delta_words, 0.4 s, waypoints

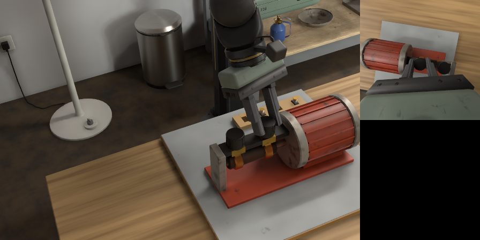R 108 565 628, 24 91 -33, -81 0 -58, 31. Camera 706, -6 65 75, 100 8 0

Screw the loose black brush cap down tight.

R left 1 down 2 cw 52 close 6
